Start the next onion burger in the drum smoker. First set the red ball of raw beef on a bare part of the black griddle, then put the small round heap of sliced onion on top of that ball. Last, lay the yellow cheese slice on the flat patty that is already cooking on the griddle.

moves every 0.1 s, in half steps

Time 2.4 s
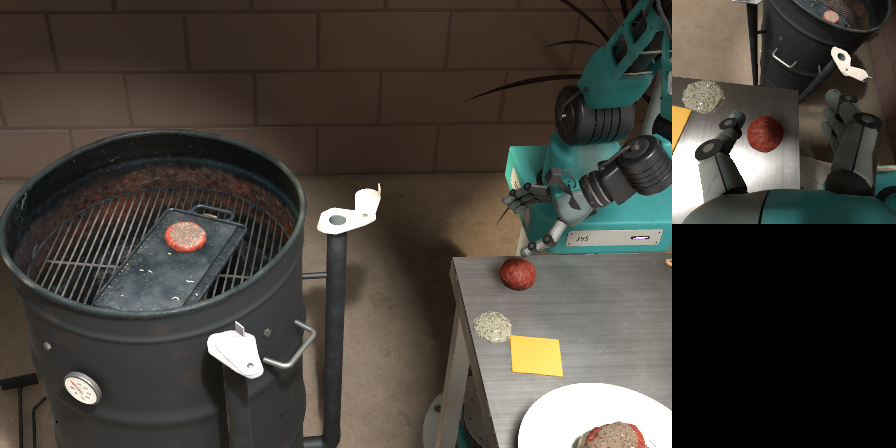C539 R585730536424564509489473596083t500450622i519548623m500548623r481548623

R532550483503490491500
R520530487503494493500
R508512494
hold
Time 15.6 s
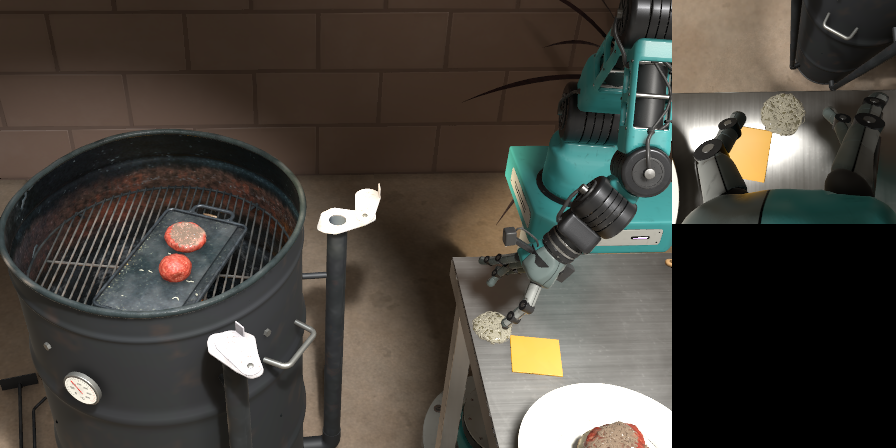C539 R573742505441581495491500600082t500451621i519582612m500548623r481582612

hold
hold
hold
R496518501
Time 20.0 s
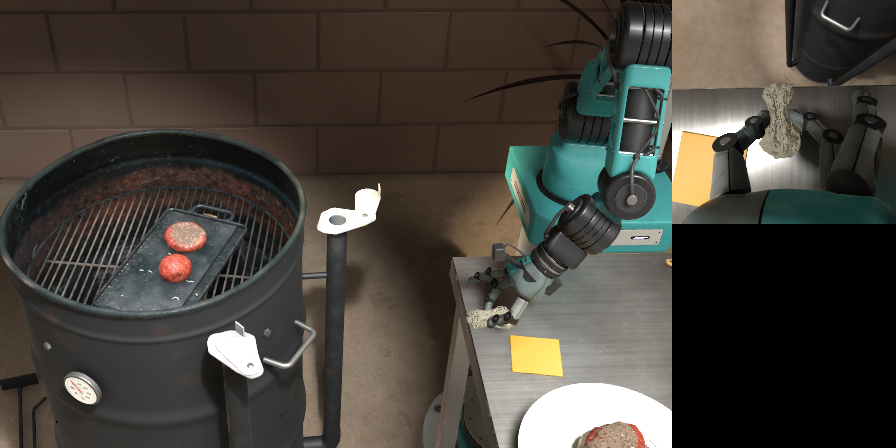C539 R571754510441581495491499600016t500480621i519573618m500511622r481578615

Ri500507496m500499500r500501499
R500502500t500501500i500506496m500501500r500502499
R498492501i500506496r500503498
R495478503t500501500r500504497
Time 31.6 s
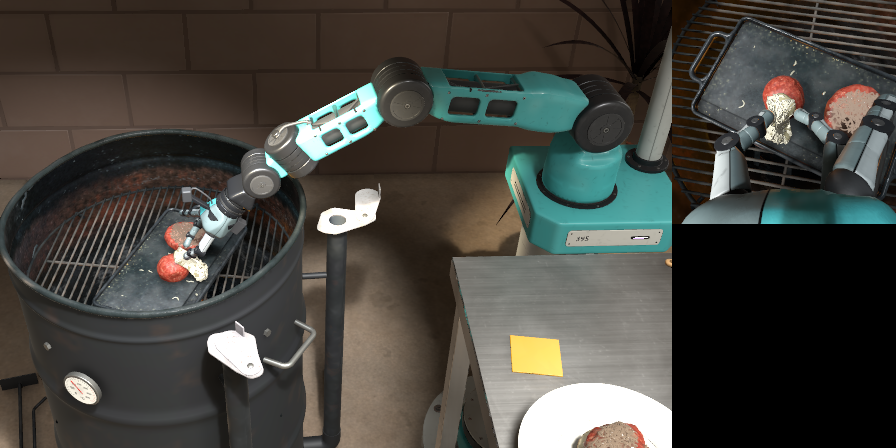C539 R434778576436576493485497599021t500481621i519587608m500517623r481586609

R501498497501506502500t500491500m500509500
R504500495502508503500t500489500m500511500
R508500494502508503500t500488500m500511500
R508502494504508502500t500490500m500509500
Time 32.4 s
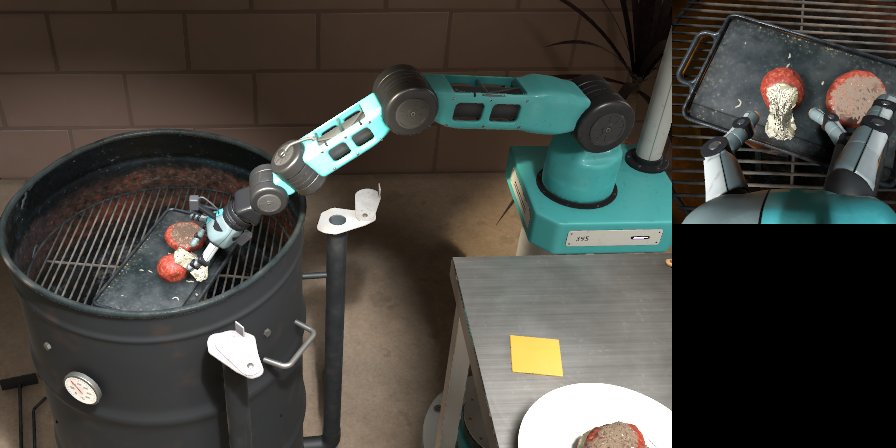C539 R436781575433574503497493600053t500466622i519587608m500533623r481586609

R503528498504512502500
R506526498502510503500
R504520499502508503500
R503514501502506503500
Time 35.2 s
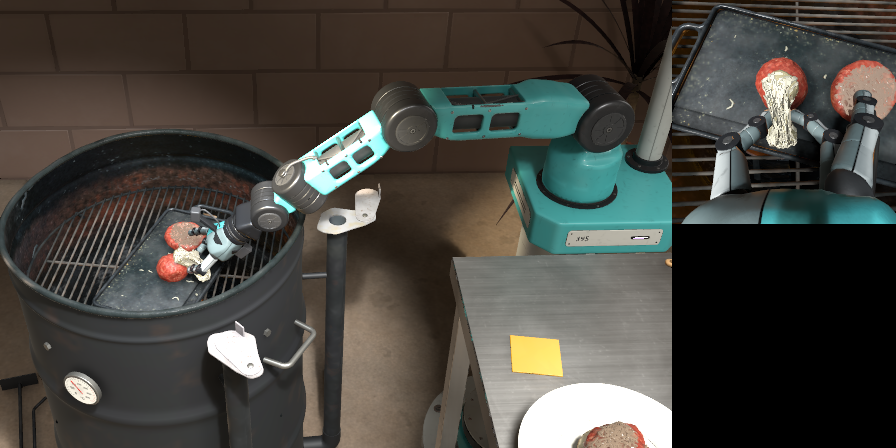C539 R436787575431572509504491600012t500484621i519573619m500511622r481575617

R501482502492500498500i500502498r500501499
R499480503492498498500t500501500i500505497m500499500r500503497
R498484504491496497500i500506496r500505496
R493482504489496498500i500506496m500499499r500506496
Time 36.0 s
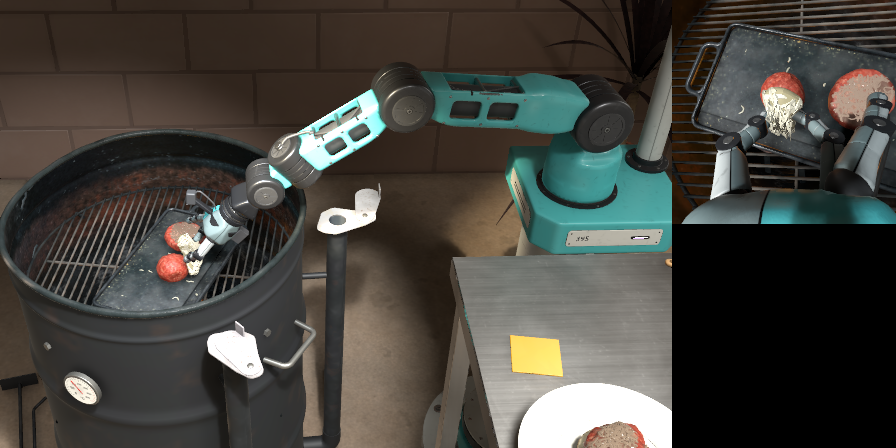C539 R434780576433574497500503600015t500483621i519582612m500514623r481583612

hold
Rr500501499
hold
R500498500
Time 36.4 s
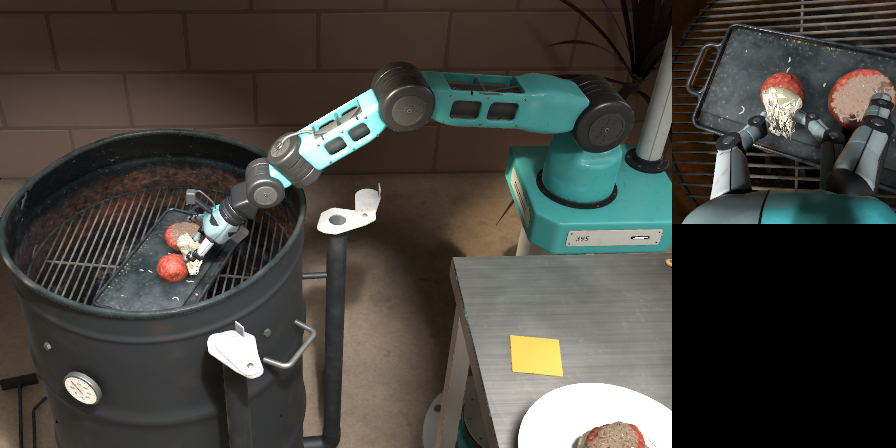C539 R434780576433574498500503600015t500483621i519584611m500514623r481584611

R501492502
R503486501503496501500i500501499
R502482499507492500500
R500482500513484498500
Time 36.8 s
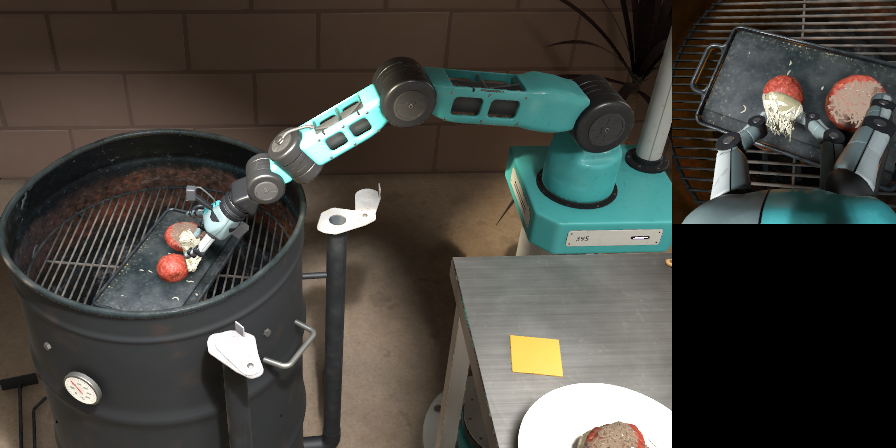C539 R435777576433574497496500600015t500483621i519584610m500514623r481584610

R500482500521476498500
R501482502527468501500
R500486500534460501500
R498490501542452501500
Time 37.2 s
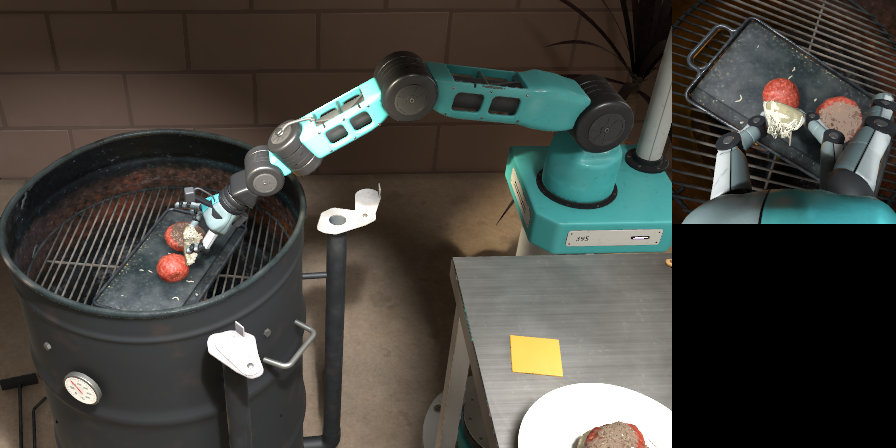C539 R434774576434575497470478593015t500483621i519584610m500514623r481584610

R497494499547446502500
R496496498550440503500
R494496499554436502500
R493496500559430501500
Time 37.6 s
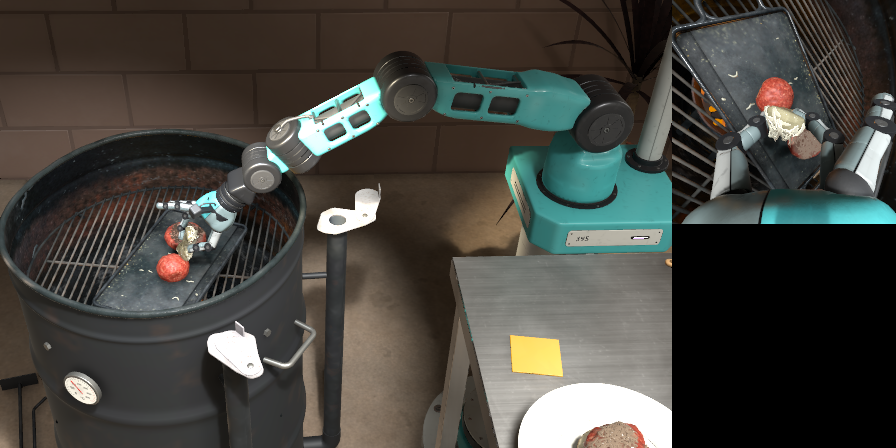C539 R434773576435576496435448555015t500483621i519584610m500514623r481584610

R492496498562426502500
R493498500563424504500
R493498497564424505500
R492498498565422504500
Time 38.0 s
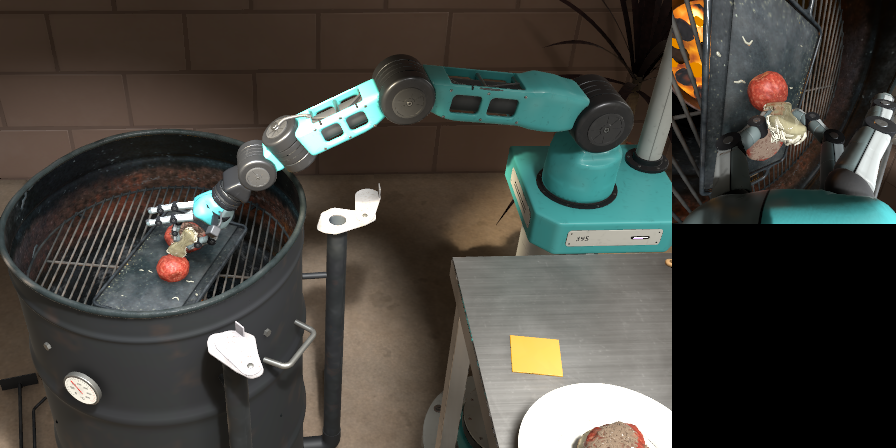C539 R432772575436577494425436485015t500483621i519584610m500514623r481584610

R493498497565420504500
R493500500564422505500
R494502499563422504500
R493504500561426505500
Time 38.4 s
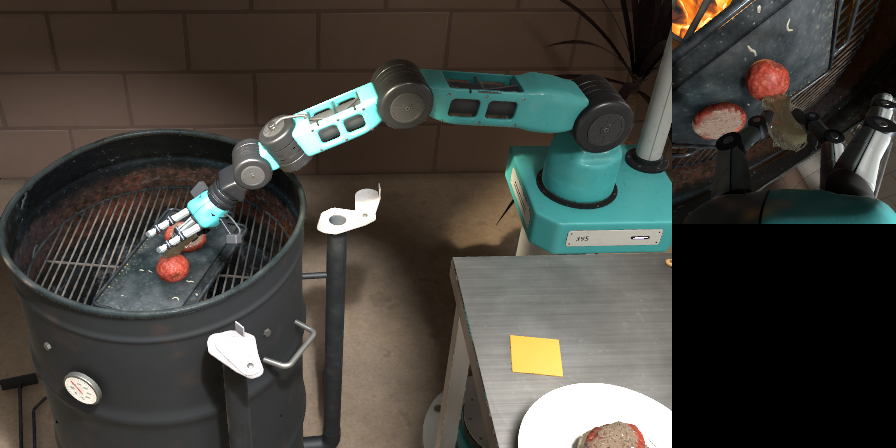C539 R431773575437578493455457422015t500483621i519584610m500514623r481584610

R493504500558428504500
R492506498554432505500
R493506500551436504500
R493506500547442505500
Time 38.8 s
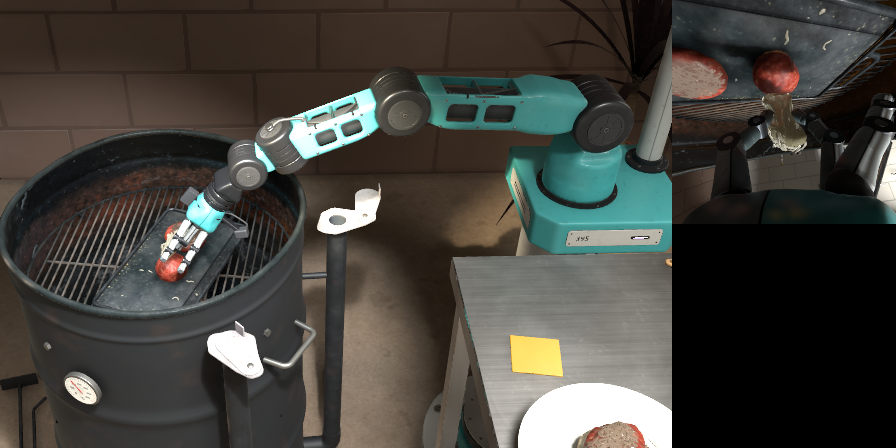C539 R429774575438578493502492400015t500483621i519584610m500514623r481584610

R493508500541448504500
R493508500534454504500
R494504499528464503500
R497504499521474503500
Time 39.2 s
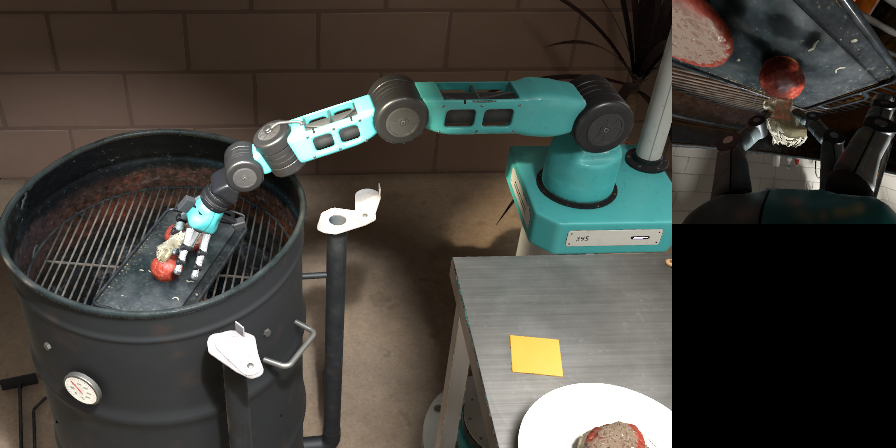C539 R428775575439579493532516407015t500483621i519584610m500514623r481584610

R497504499514482503500
R498502501508490502500
hold
hold
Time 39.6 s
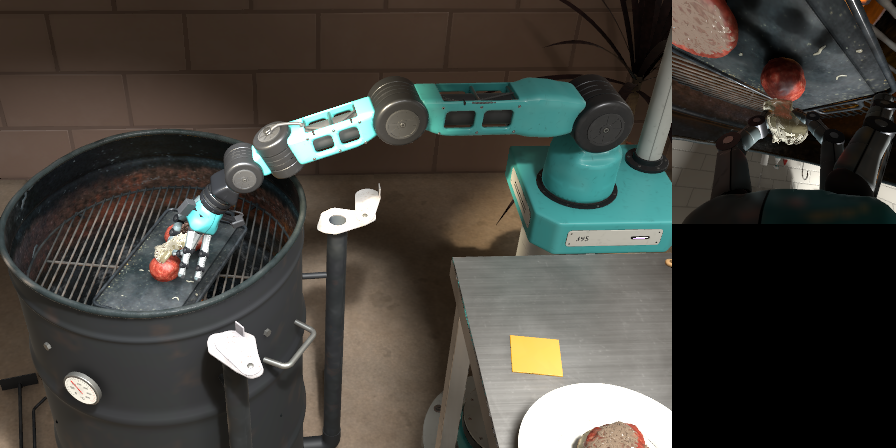C539 R427775575439579493538521410015t500483621i519584610m500514623r481584610

hold
R498506501494504502500
R497510502491510504500
R497514502489512505500
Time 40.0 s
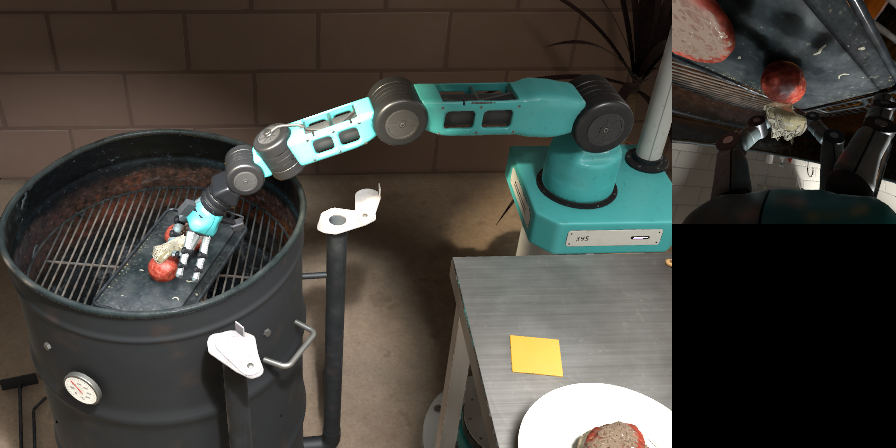C539 R427777575437577492533518407015t500484621i519584610m500514623r481584610

R496512498488514508500
R496512501488514508500
R497512499487512506500
R497510502489510505500
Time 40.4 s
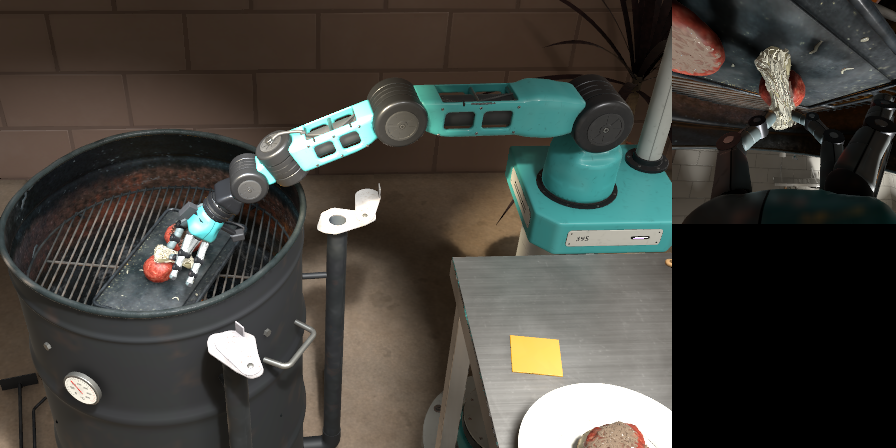C539 R426779575432573491524511403014t500484621i519584610m500513623r481584610

R498508501492508503500
R500506500
R500504500498500501500
hold
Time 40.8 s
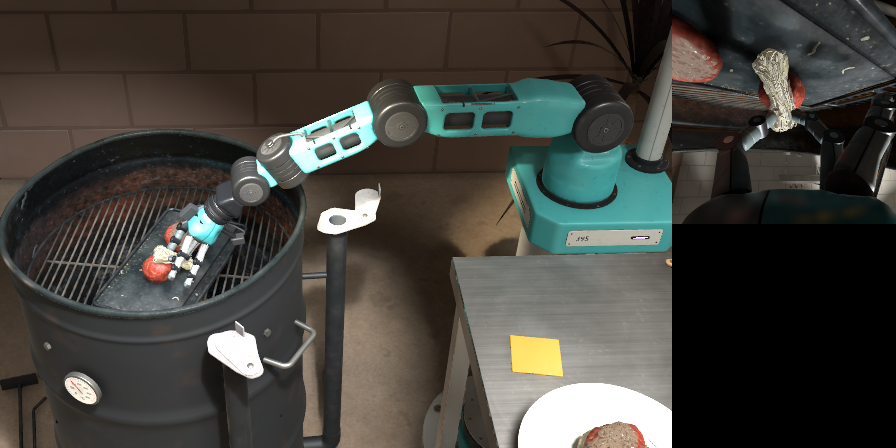C539 R426780575431572491521509403014t500484621i519584610m500513623r481584610

hold
hold
R499490498498502501500
R497482499494504502500
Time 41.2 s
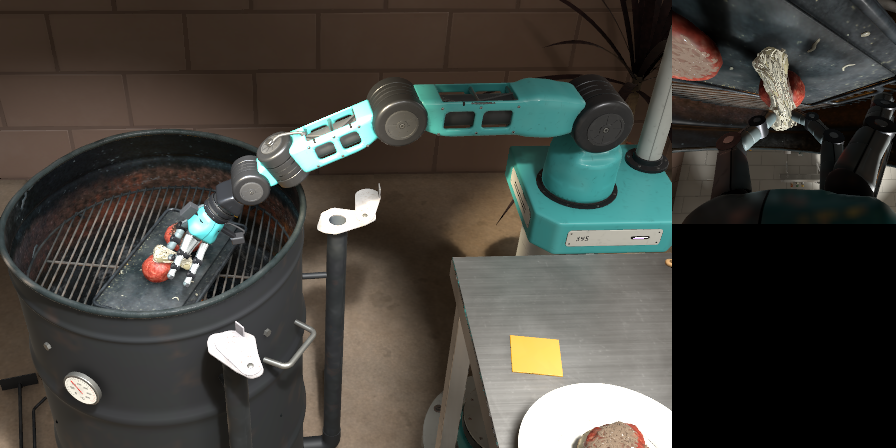C539 R426779575430571491520508402014t500484621i519584610m500513623r481584610

R494476499492506503500
R490476499492506503500
R486476497492506503500
R483480500492508503500t500499500i500502499m500503500r500502498
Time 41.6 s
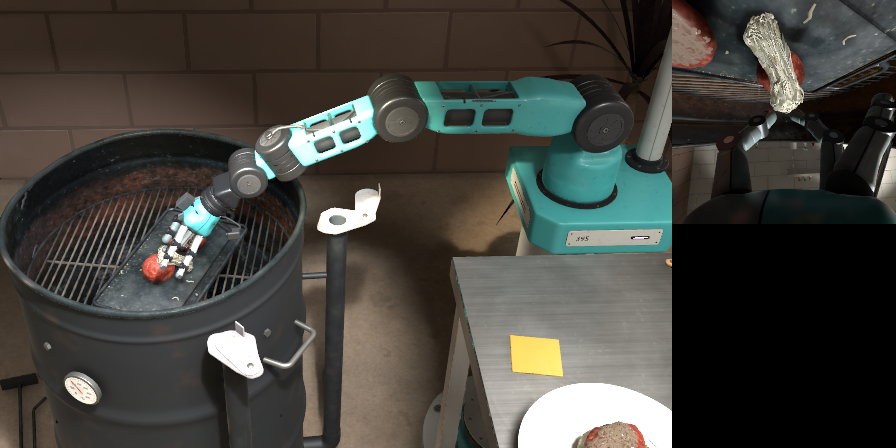C539 R423774575429569490516502401014t500484621i519585610m500513623r481584610

R480484499492508506500t500497500m500505500
R477488498492506506500
R477494498492504503500
R480496499494504502500
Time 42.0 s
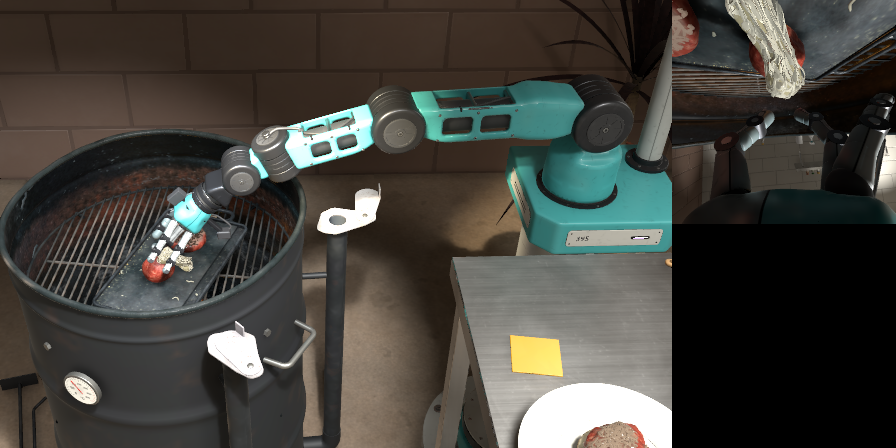C539 R419772575426567489511496401021t500482621i519585610m500517623r481586608

R486496500495504503500i500502498
R490496499
R494498499
hold
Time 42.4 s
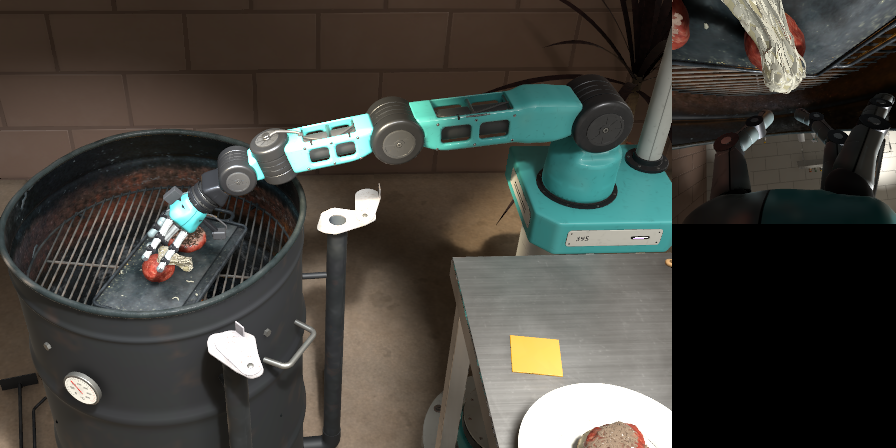C539 R417771575425566489510495401021t500481621i519585610m500517623r481586608

hold
R503496501496504501500t500498500m500502500
R506492501490508499500t500494500m500506500
R507488500482514495500t500491500m500509500
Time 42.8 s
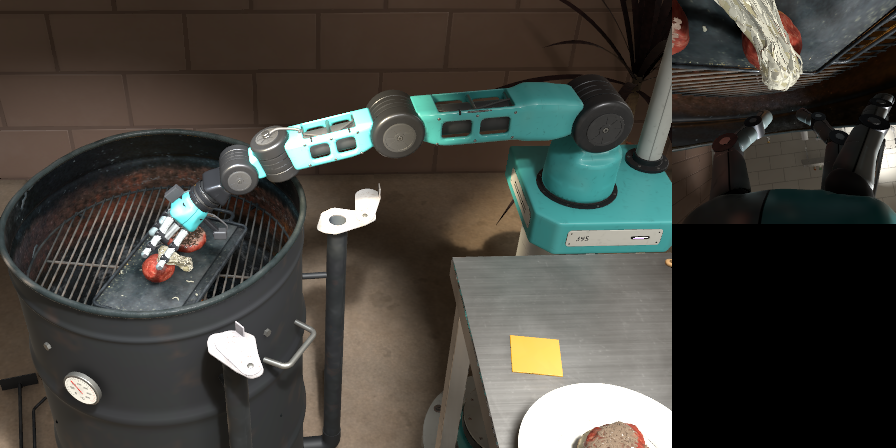C539 R417770575425565489506490401027t500478621i519585610m500521623r481586608

R508488502474520493500t500489500m500511500
R511488502466528492500t500488500m500512500
R513486501460534491500t500490500m500509500
R513488501454540490500m500506500
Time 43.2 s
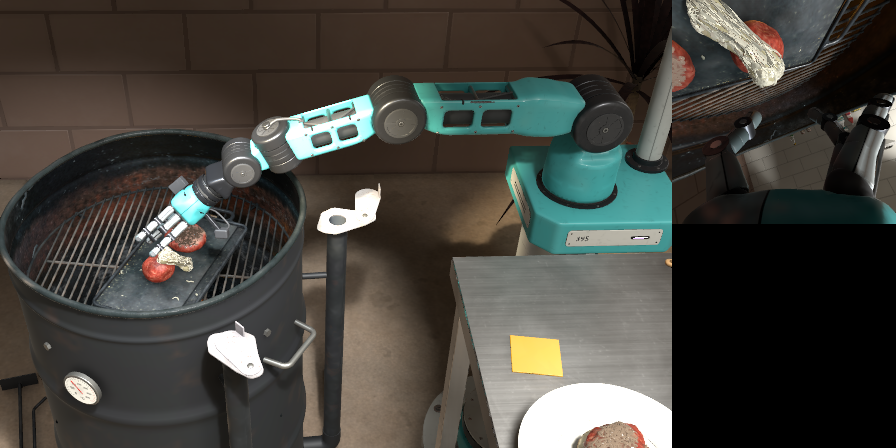C539 R419767575426567488486468406049t500468622i519585610m500532623r481586608

R514488503449544489500
R513492505443548487500
R513496505439552485500
R513500505437556485500
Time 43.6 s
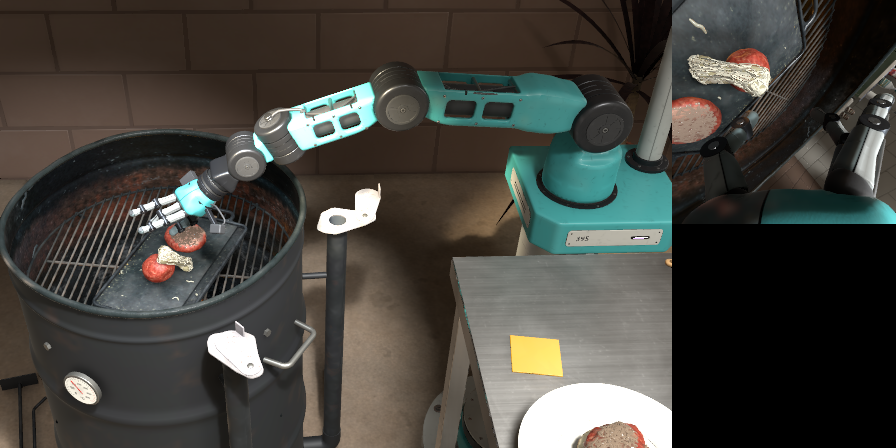C539 R422766576428568487453438437055t500465622i519585610m500534623r481586608

R515502504437556485500
R515502504436558483500
R514504507434560481500
R513504505436560480500
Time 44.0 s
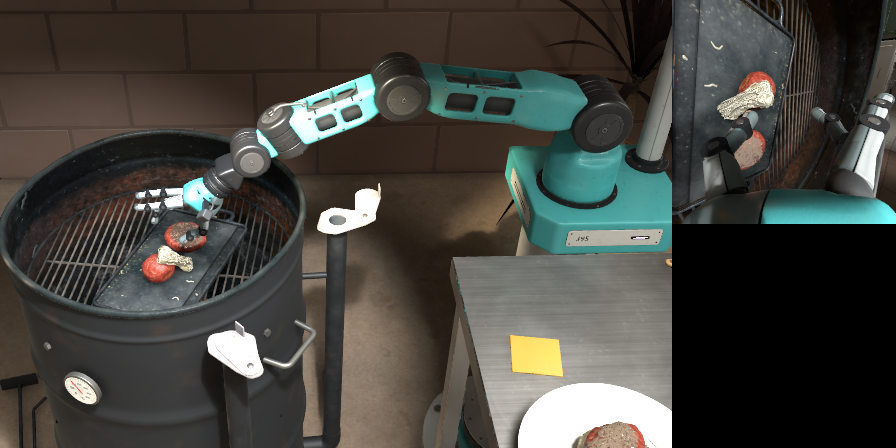C539 R426766577431570485429429497055t500464622i519585610m500534623r481586608

R513506505437560482500
R513508505440560483500
R512510507443558483500
R511514505447554482500
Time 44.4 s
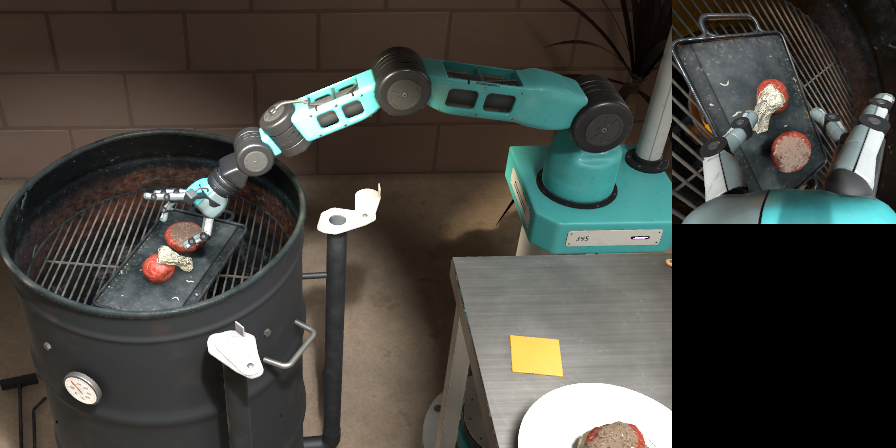C539 R428768578433572483433451556055t500464622i519585610m500534623r481586608

R509518503450550483500
R509520503454544485500
R508522504461540488500
R508522504468534488500
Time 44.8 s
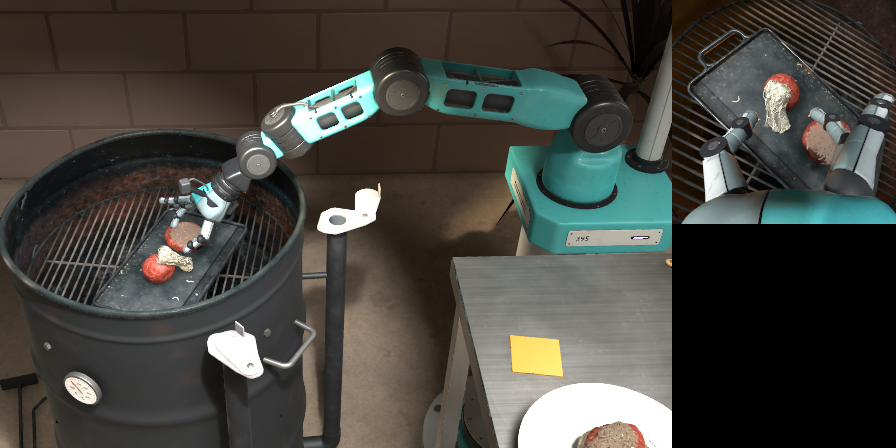C539 R430772579435573482455482587055t500464622i519585610m500534623r481586608

R506518501474528491500
R504512502482520495500
R504510499489512495500
hold
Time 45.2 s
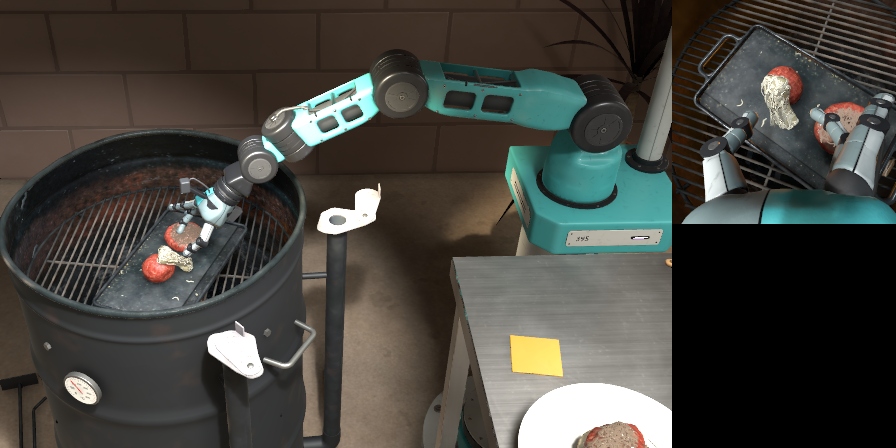C539 R432776579436575481469497595055t500464622i519585610m500534623r481586608

R500500500497502499500
hold
R500500500
R500502500503500501500
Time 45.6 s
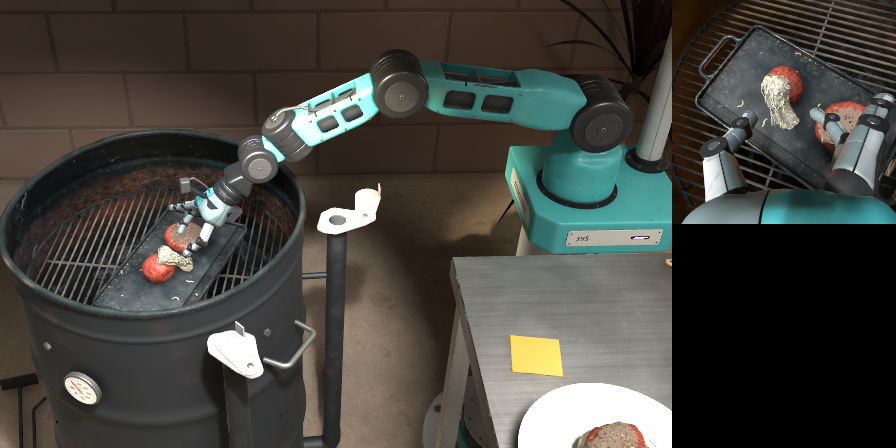C539 R432775579436574481470498595055t500464622i519585610m500534623r481586608

R500514500509498503500
R500528500514498507500
R498538501520498508500
R498542501522500507500
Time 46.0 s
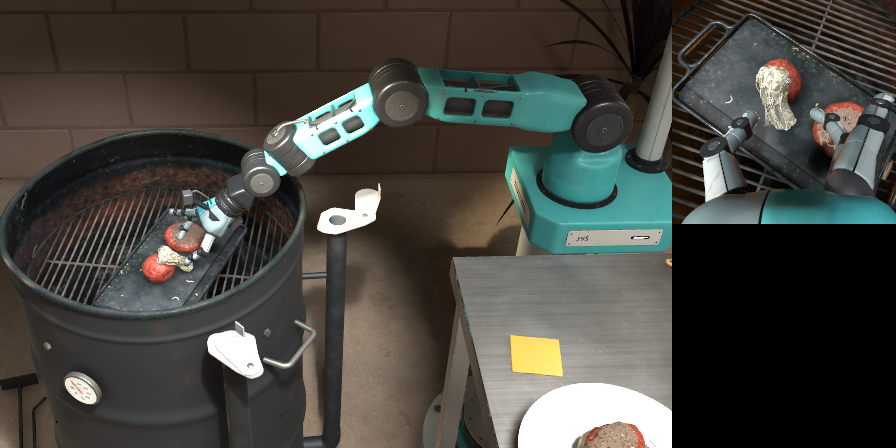C539 R431782580432573489469486594055t500464622i519585610m500534623r481586608

R497540499516500506500
R496534501509500503500
R497526502
R499520498503500501500
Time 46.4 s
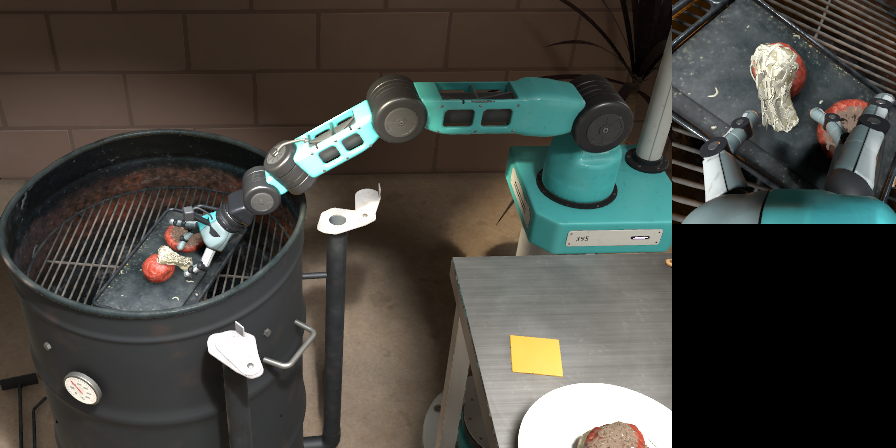C539 R431788580431572493469479593055t500464622i519585610m500534623r481586608

R497512499
R500512500
hold
hold
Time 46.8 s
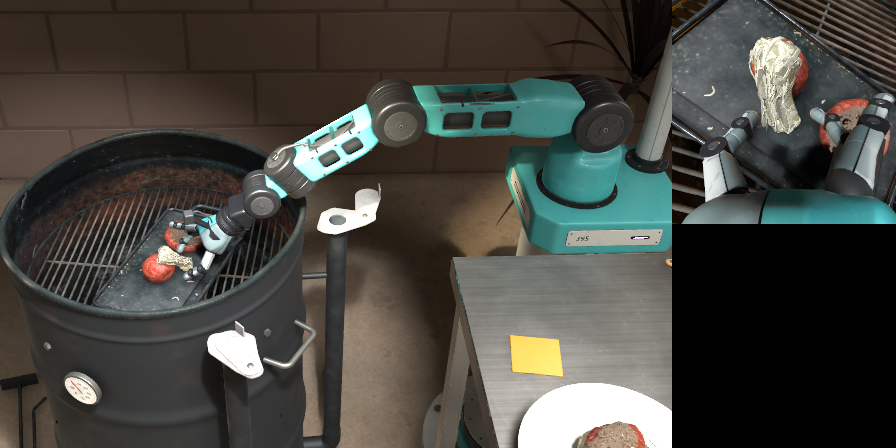C539 R430790580431572494469479593055t500465621i519585610m500534623r481586608

hold
Rt500499500
hold
hold
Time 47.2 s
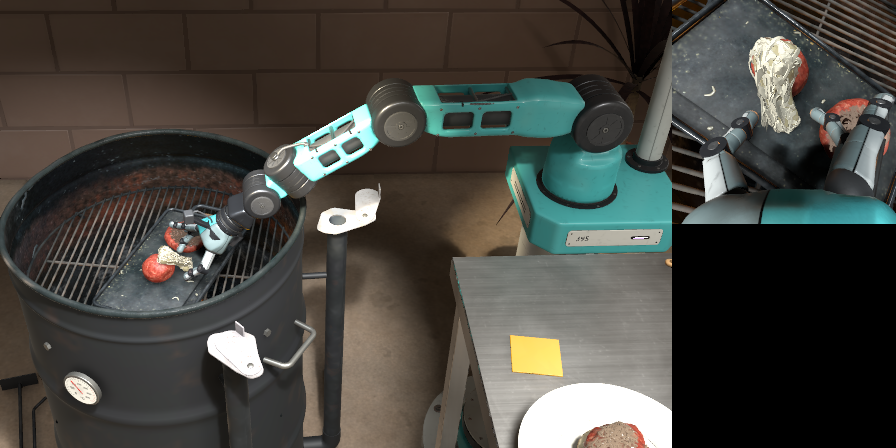C539 R430790580431572494469479593055t500465621i519585610m500534623r481586608

Rt500498501
hold
hold
R499502498t500502500i500501499m500498500
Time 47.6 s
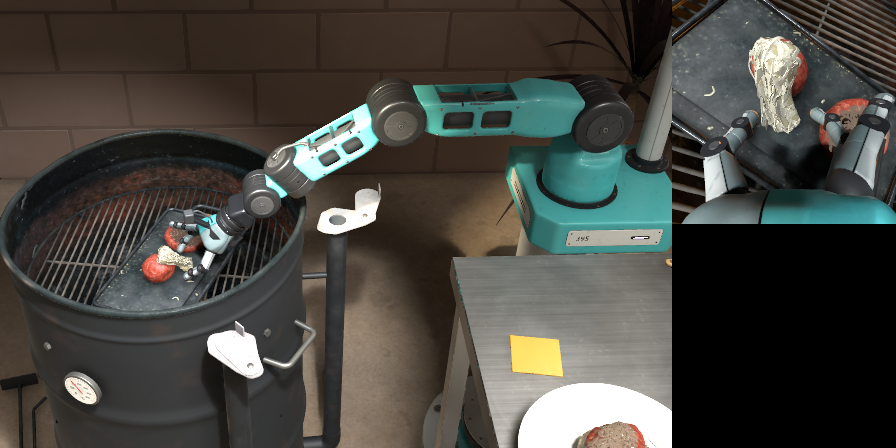C539 R430790580431572494469479593055t500464622i519585610m500534623r481586608

R499502498503500501500t500506500m500494500
Rt500509500m500491500
R498500501503500501500t500511500m500489500
R498500501503500501500t500512500m500488500
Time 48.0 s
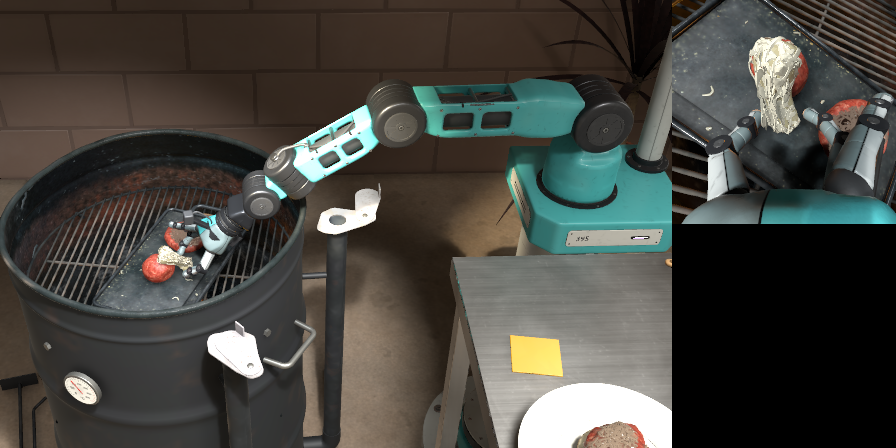C539 R430790580431572495469477592041t500471622i519584610m500527623r481586608

R499500498503500501500t500512500i500502498m500488500
Rt500513500m500488500
R498498501503500501500t500503499m500497499
Rt500507498i500501499m500490497r500498502
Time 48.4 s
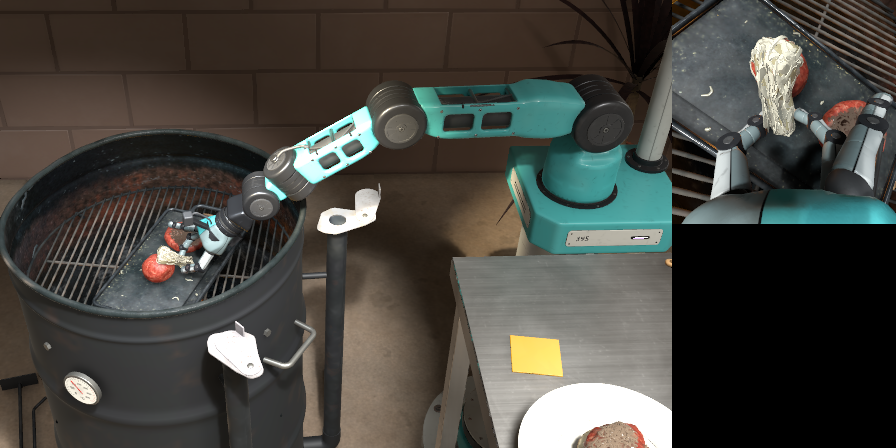C539 R430790580430572496469475592020t500482622i519584611m500516623r481586608

Rt500512496i500498502m500483494r500496503
Rt500513495i500495504m500482493r500495504
Rt500511496i500494504r500495504
Rt500510497i500494504m500488495r500495504
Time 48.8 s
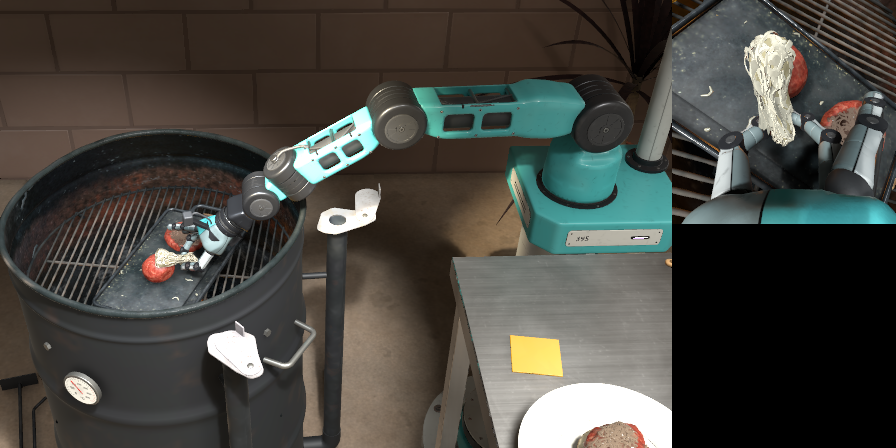C539 R430790580430572496469475592004t500488620i519578615m500507620r481581613

Ri500494504r500495504
Ri500494504m500490496r500494504
Rt500508497i500494503m500490496r500494504
Ri500495503m500489496r500494503
